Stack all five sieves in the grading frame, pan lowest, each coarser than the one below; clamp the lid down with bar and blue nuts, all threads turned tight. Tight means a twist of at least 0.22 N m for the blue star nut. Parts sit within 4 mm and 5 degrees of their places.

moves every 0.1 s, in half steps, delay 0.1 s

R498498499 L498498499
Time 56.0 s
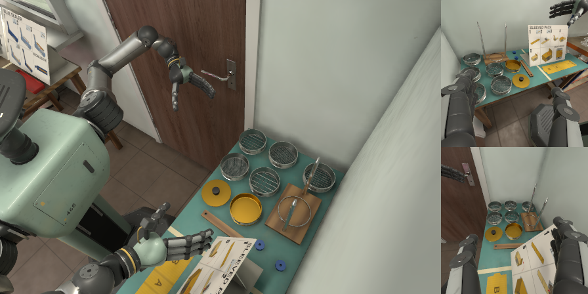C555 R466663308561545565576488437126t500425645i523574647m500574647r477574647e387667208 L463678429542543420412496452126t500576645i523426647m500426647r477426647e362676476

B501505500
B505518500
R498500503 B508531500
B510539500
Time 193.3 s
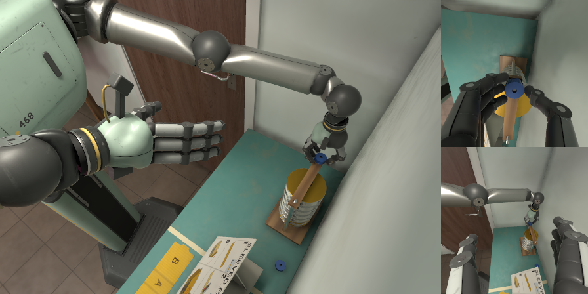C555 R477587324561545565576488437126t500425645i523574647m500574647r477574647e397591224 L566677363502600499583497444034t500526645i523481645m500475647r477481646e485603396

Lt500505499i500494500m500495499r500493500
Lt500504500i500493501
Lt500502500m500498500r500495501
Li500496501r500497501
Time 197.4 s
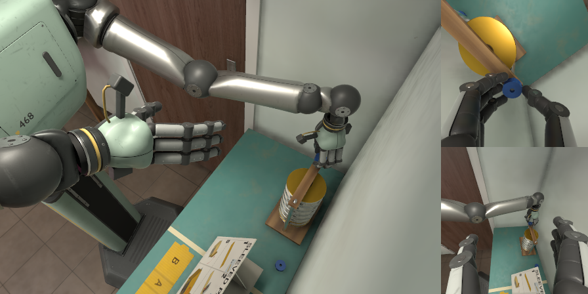C555 R477587324561545565576488437126t500425645i523574647m500574647r477574647e397591224 L566676363502600500495500600032t500522645i523480646m500472647r477481646e477619391

L496498503500620500500e516478509
L497498501500618500500
L498498499501618498500
L497498498501618498500
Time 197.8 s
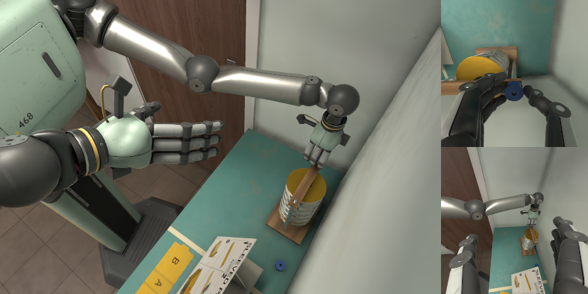C555 R477587324561545565576488437126t500425645i523574647m500574647r477574647e397591224 L565677364502600500575498566031t500524645i523478647m500476647r477479647e479617393

L494496499500618500500t500496499
L492496498500620500500
L492498498500614500500m500501500
L489498499500602500500t500497499i500499500m500499500r500498500
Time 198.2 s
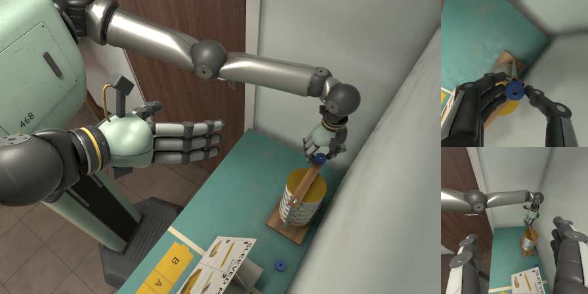C555 R477587325561545565576488437126t500425645i523574647m500574647r477574647e397591224 L566677364502600500599498483032t500526645i523478647m500477647r477479647e484607396

L488496500501574498500t500501499i500496500m500497500r500495500
L489496503501506498500t500503500i500494500m500496500r500493500
L491496504500444500500t500503500e494518499
L494496503499404502500e489530496
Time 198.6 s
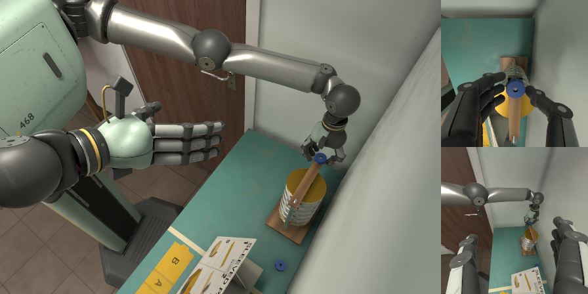C555 R477587324561545565576488437126t500425645i523574647m500574647r477574647e397591224 L566676363503600499580498440036t500528645i523475647m500474647r477475647e486602396

L495498504499386502500t500501499
L495500504499382502500
L495498502497382501500
L495498502498380499500
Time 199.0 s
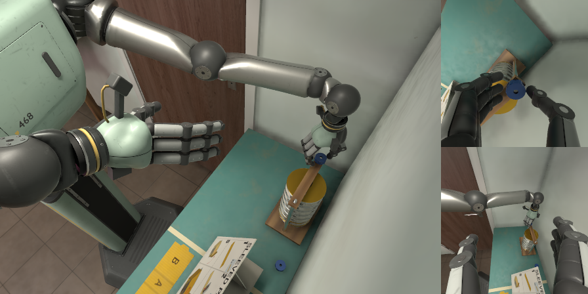C555 R477587324561545565576488437126t500425645i523574647m500574647r477574647e397591224 L566676364502600500599498514040t500530645i523472647m500472647r477472647e483610395

L495498502500382500500t500499500
L496498500499380502500
L496496503499382502500
L496498503500382500500
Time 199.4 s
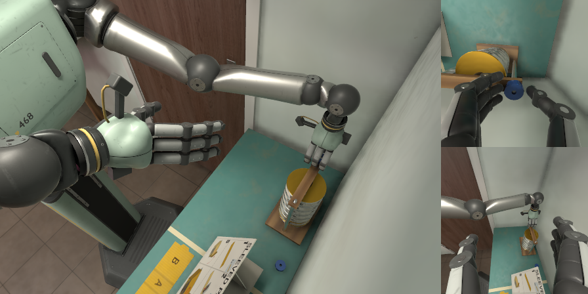C555 R477587324561545565576488437126t500425645i523574647m500574647r477574647e397591224 L565676363502600499549500587040t500530645i523472647m500472647r477472647e479617393

L496498503500382500500
L496498503500382500500
L496498503500382500500e503480479
L496498503500384500500
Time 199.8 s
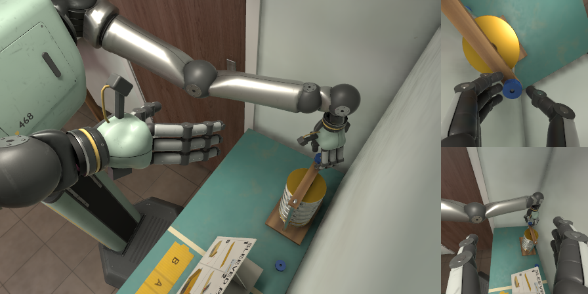C555 R477587324561545565576488437126t500425645i523574647m500574647r477574647e397591224 L565676363502600499462501593040t500529645i523472647m500471647r477472647e477619390

L496498503500382500500t500499501i500503500m500501500r500502500
L495498504500380500500t500496500i500505500r500505500e514454476
L494498503498384499500i500505500
L494498503500400500500t500499500i500501500r500501500
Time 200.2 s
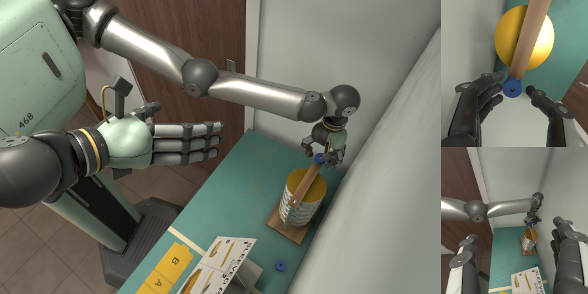C555 R477587324561545565576488437126t500425645i523574647m500574647r477574647e397591224 L566677363502600500404502529040t500528645i523474647m500471647r477474647e478613385

L494498503500428500500t500492498i500504499m500506499r500503499
L495496502500494500500t500483494i500509497m500511497r500508497
L496498503500556500500t500474490i500514496m500516496r500513496
L495498504501596498500t500481493i500509497m500513497r500509498
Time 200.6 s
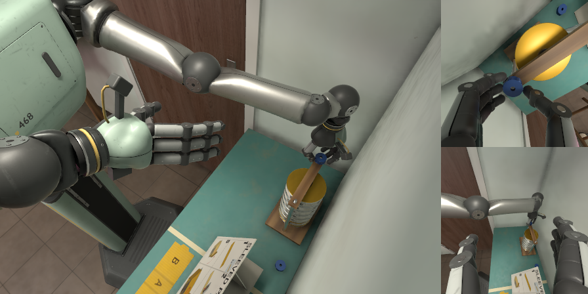C555 R477587324561545565576488437126t500425645i523574647m500574647r477574647e397591224 L565677363502600500402502482031t500522644i523480646m500474646r477478646e479608383

L496496503501614498500t500487496i500505499r500504500
L496496503503622499500t500491497i500503499m500510498r500498501
L496498500502622501500t500495498i500502499m500509498r500496501
L494498499500620500500t500497499i500501500m500508498r500495501
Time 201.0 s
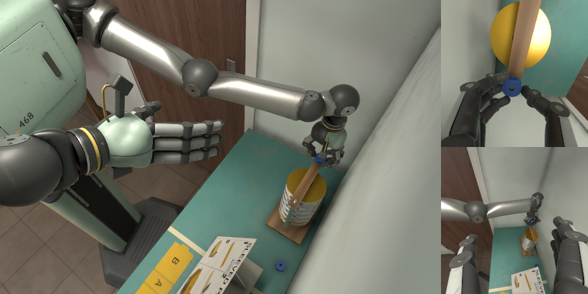C555 R477587324561545565576488437126t500425645i523574647m500574647r477574647e397591224 L566677364503600500418502558030t500520643i523482645m500473647r477486644e477616387

L491498500500622500500t500499500i500500501m500506499r500495502
L489498499500620500500t500499500i500499501
L489498499500618500500m500506499
L493498501500620500500
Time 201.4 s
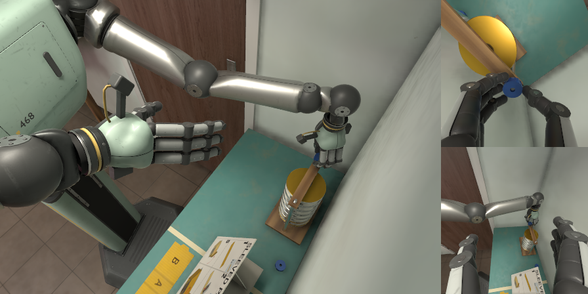C555 R477587324561545565576488437126t500425645i523574647m500574647r477574647e397591224 L566677364502600500494500600032t500522644i523481646m500473647r477481646e477620391

L497498501500620500500t500497499m500504499r500499500e516474509
L498498499501620498500t500498499i500499500m500503499
L497498498501616498500r500499500
L497498498500618500500t500496499
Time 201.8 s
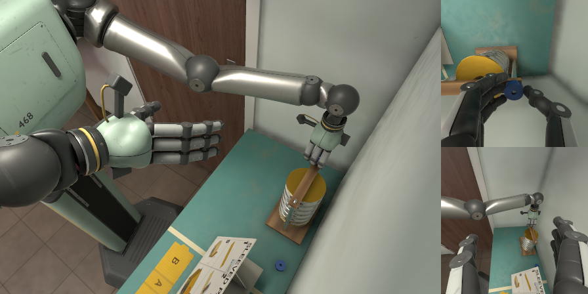C555 R477587324561545565576488437126t500425645i523574647m500574647r477574647e397591224 L565677364502600500575498566031t500524645i523481646m500475647r477480646e479617393

L495496497500618500500t500492498i500501499r500501499
L492496498501620498500t500489497i500503499m500504499r500503499
L492498498501614498500t500492498m500503500r500502500
L489496499500602500500t500498499i500500501m500501500r500500501
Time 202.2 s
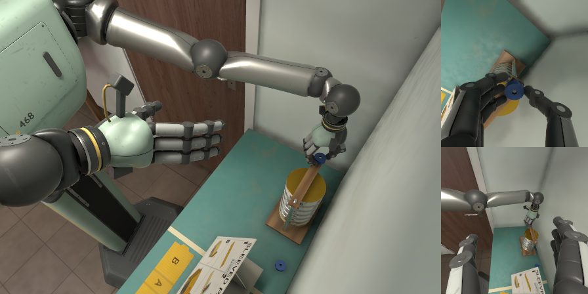C555 R477587324561545565576488437126t500425645i523574647m500574647r477574647e397591224 L566677364503600500599497483031t500525645i523481646m500476646r477480645e484607396

L489496499500580500500t500501500i500498501m500499500r500498501
L488496500500546500500t500501500i500497501r500497500
Lt500501500i500497500m500499500r500497500
Lt500501500i500497500m500498500r500497500
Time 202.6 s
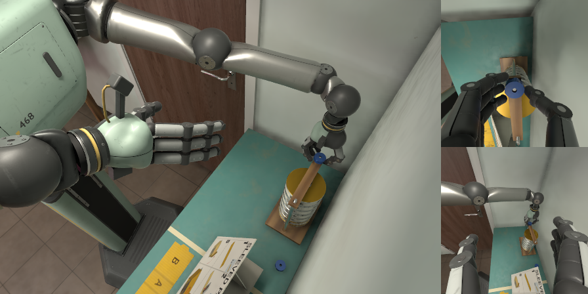C555 R477587324561545565576488437126t500425645i523574647m500574647r477574647e397591224 L566677363502600499572498431034t500526645i523481646m500475646r477480646e486601396

Lt500503500i500496500m500496500r500496500
Lm500497500
Lm500499500
L495498502500492500500i500498500m500501500r500498500
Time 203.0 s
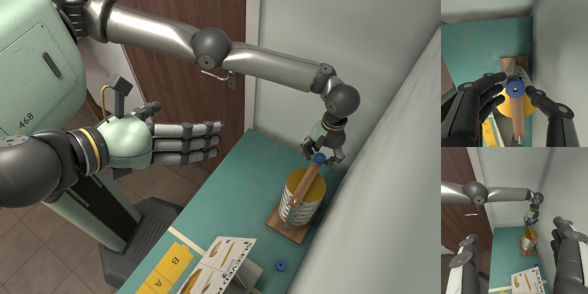C555 R477587324561545565576488437126t500425645i523574647m500574647r477574647e397591224 L565677363502600499572498431039t500529645i523477646m500472646r477476646e486601396

L494496503500462500500i500496500m500501500r500497500e497512498
L494496503500430500500
L495498504498404499500
L495498502497388501500e486538497
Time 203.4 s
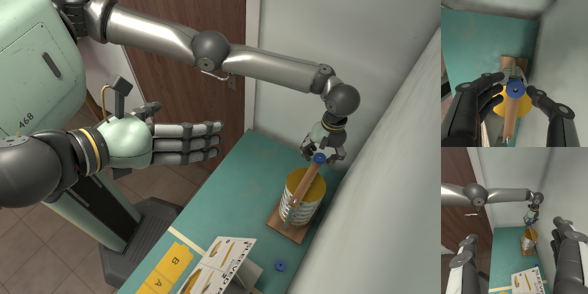C555 R477587324561545565576488437126t500425645i523574647m500574647r477574647e397591224 L566677364502600500588498453040t500530645i523474646m500472646r477473646e485603396

L494498503499382502500i500499500
L495498502499382502500
L495498502498382499500
L495498502500382500500
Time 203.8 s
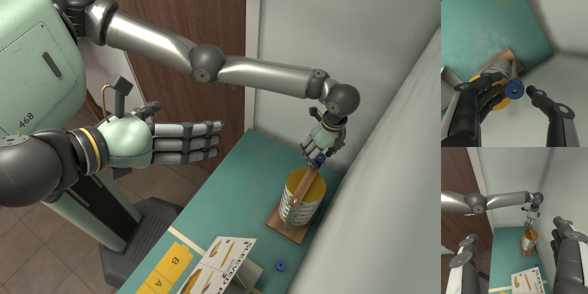C555 R477587324561545565576488437126t500425645i523574647m500574647r477574647e397591224 L566677364502600499593498538040t500530645i523472646m500472646r477472646e482612395

L495498502499382502500
L496496503497380501500
L496500503498380499500
L497498501500382500500
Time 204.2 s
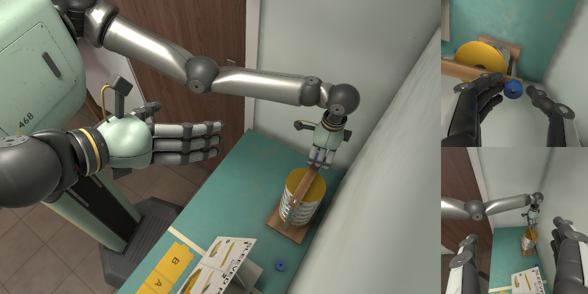C555 R477587324561545565576488437126t500425645i523574647m500574647r477574647e397591224 L565677364502600499528500596040t500530645i523472646m500472646r477472646e478619393

L496498503499384502500
L496498503499382502500
L496498503500380500500e507472474
L496498503500380500500t500498500i500502500r500501500
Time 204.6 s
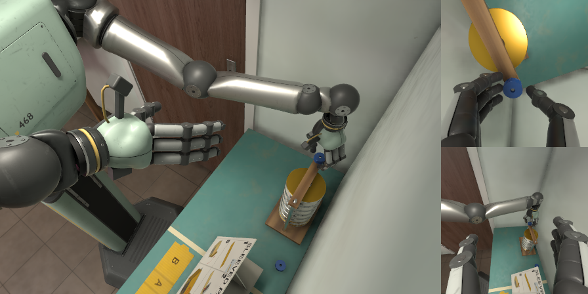C555 R477587324561545565576488437126t500425645i523574647m500574647r477574647e397591224 L565677364502600499444502583040t500530645i523472646m500472647r477472646e477619390

L496498503500382500500t500495500i500505500r500504500
L495498502499386502500
L492498502499398502500t500495500i500504500r500504500
L494496503500428500500t500496499i500501500m500503500r500501500
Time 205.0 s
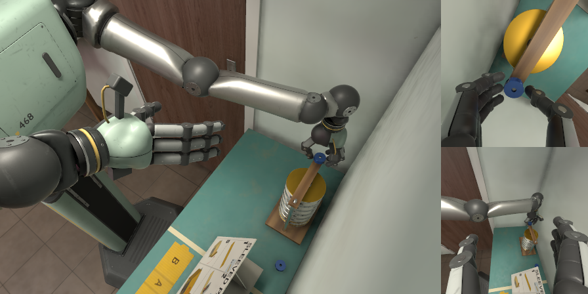C555 R477587324561545565576488437126t500425645i523574647m500574647r477574647e397591224 L566677363502600499400502508037t500527645i523476646m500472647r477475646e479612384

L495496504501492498500t500488496i500506499m500508499r500505499
L496496503501556498500t500499500i500501500m500503500r500502500
L496498503501596498500t500497499i500501500r500501500
L498498503501614498500t500492498i500502500m500505499r500502500
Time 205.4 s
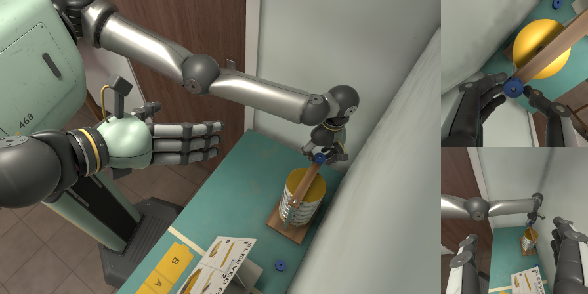C555 R477587324561545565576488437126t500425645i523574647m500574647r477574647e397591224 L565677364502600500400502496032t500523644i523480646m500474647r477479646e479611384

L497498505503620499500t500485495i500506498m500508497r500505498
L495498504501620498500t500487496i500505499m500507498r500504499
L496498503500620500500t500489497m500508498r500503499
L497496501500620500500t500493498i500500501m500507499r500500501
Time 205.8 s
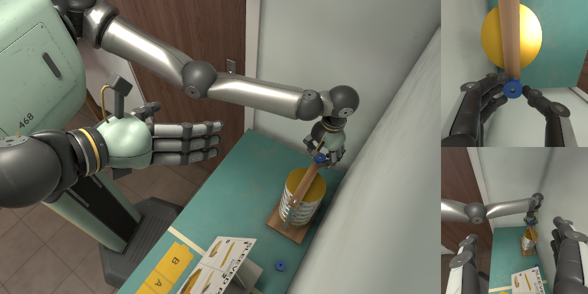C555 R477587324561545565576488437126t500425645i523574647m500574647r477574647e397591224 L565677364503600500433502574030t500521644i523483645m500473647r477482645e477619389

L497496501500622500500t500497499i500498501m500506499r500498501
L496498500501618498500t500498499i500497500
L494498499501618498500t500499500i500497500m500505499r500497501
L493496501501618498500t500499500
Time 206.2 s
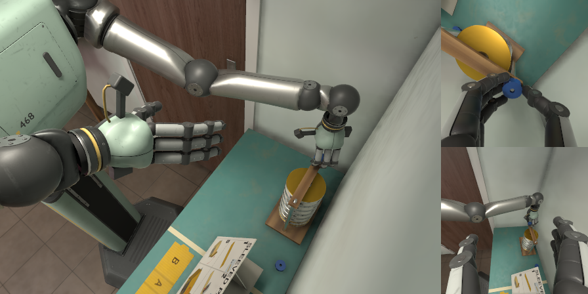C555 R477587324561545565576488437126t500425645i523574647m500574647r477574647e397591224 L566677364503600500517500599031t500522644i523482646m500473647r477481646e477620392

L493496501500620500500i500498501m500503500
L495498502502620501500m500503499e523456508
L496498500501618498500t500496499
L494498499501618498500m500502500
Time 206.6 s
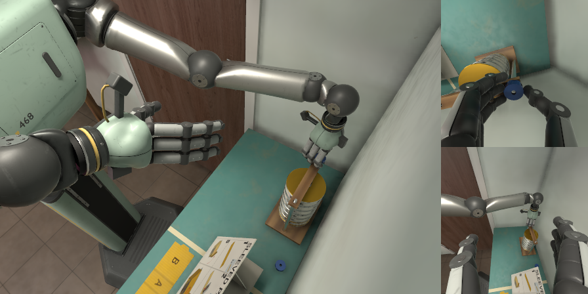C555 R477587324561545565576488437126t500425645i523574647m500574647r477574647e397591224 L566677364502600500587498548032t500524645i523480646m500475647r477479646e481614395

L494496499501618498500t500496499m500501500r500499500
L492496498502614501500t500497499
L491496500502602501500t500499500m500500499r500500499
L490496501501574498500t500499500r500501500
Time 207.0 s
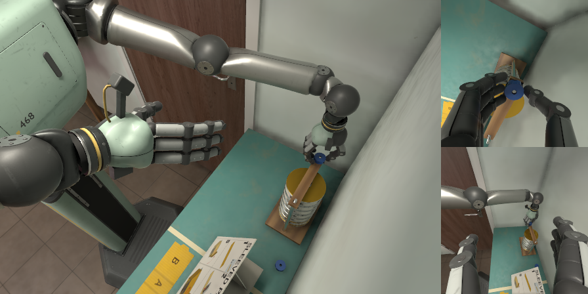C555 R477587324561545565576488437126t500425645i523574647m500574647r477574647e397591224 L566677364502600500593498463032t500525645i523479647m500475647r477479646e485604396

L490496501500508500500t500500499i500499500m500499500r500499500
L492496502500444500500t500500499i500498500e494516499
L494496503498404499500t500501499m500498500r500498500
L494498506497386501500t500503500i500496500m500496500r500496500
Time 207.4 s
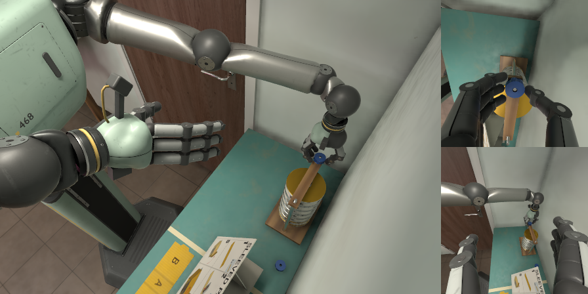C555 R477587324561545565576488437126t500425645i523574647m500574647r477574647e397591224 L566677363502600500588498452034t500527645i523479647m500475646r477478646e485603396

L494498506499378502500t500504500i500496500r500496500e485538494
L495498502499378502500t500503500m500498500e481542489
L493500501497382501500i500496500r500497500
L495498502497382501500t500501500m500501500
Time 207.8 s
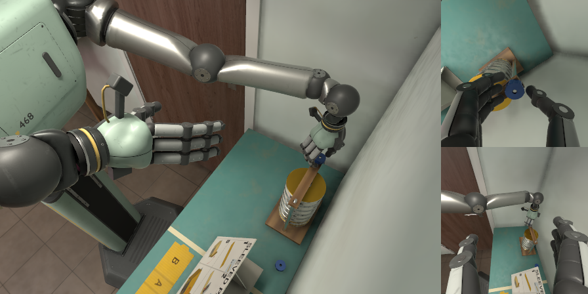C555 R477587324561545565576488437126t500425645i523574647m500574647r477574647e397591224 L565677364502600500593498537041t500530645i523475647m500471646r477475646e482612395

L496498503499382502500t500499500
L496496503500382500500t500499500
L496498503500382500500
L497498501500380500500
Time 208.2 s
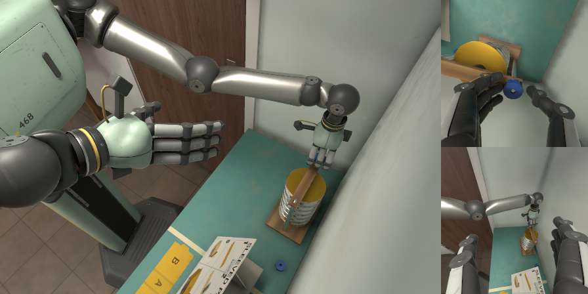C555 R477587324561545565576488437126t500425645i523574647m500574647r477574647e397591224 L565677364502600499529500596041t500530645i523472647m500472646r477473646e478619393

L496498503499382502500
L496498503499382502500
L496498503500382500500e506474478
L496498503500380500500t500498500i500502500m500499500r500501500
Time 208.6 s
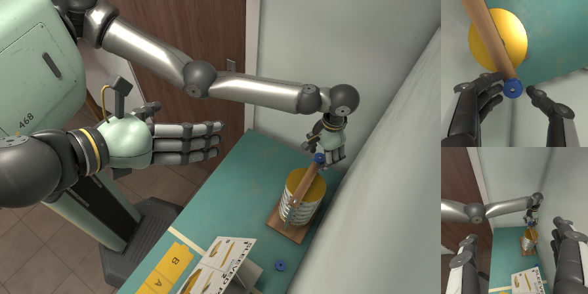C555 R477587324561545565576488437126t500425645i523574647m500574647r477574647e397591224 L565677364502600499443502582040t500530645i523472647m500472646r477473646e477619390

L495498502500382500500t500495500i500505500r500504500
L495498502500386500500t500495500i500505500
L495498502500400500500t500495500i500504500r500504500
L495498504500426500500t500496499m500503500r500501500
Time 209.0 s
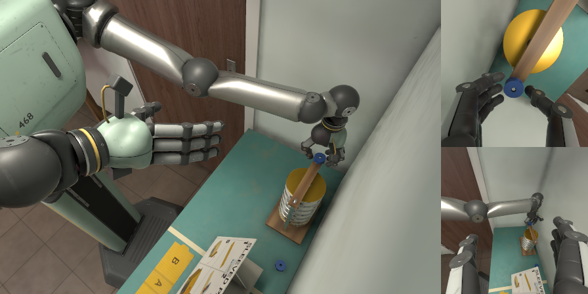C555 R477587324561545565576488437126t500425645i523574647m500574647r477574647e397591224 L565677363502600499400502508038t500527645i523476647m500471646r477475646e478613385

L495498504500492500500t500487496i500506498m500508499r500506499
L496496503500558500500t500479492i500510497m500512498r500510498
L496496503501596498500t500479492i500510497m500511498r500510498
L498496503501614498500t500487495i500505499m500510498r500505499
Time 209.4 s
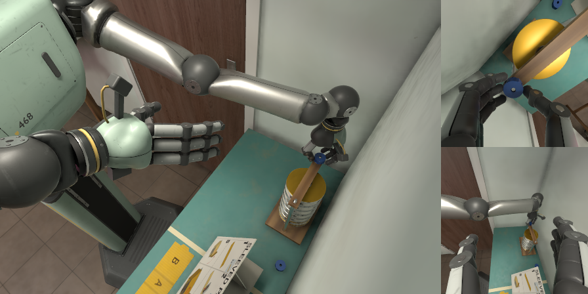C555 R477587324561545565576488437126t500425645i523574647m500574647r477574647e397591224 L565677363502600500400502496031t500522644i523481645m500474646r477481645e479611384

L498496503501622498500t500493498i500500501m500508499r500498501
L499496502501622498500t500496499i500498501m500506499r500495501
L497496501500622500500t500497499i500497501m500505499r500495501
L496498500500622500500t500498500r500496501
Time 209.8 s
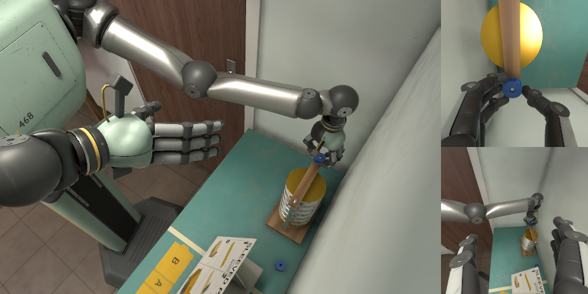C555 R477587324561545565576488437126t500425645i523574647m500574647r477574647e397591224 L565677364503600500433502574031t500521644i523483645m500473647r477484645e477619389

L494498499501620498500t500499500m500504500r500497501
L495496502501620498500t500499500i500498501
L496498503500616500500r500498500e516478509
L497498501500620500500t500499499m500502499
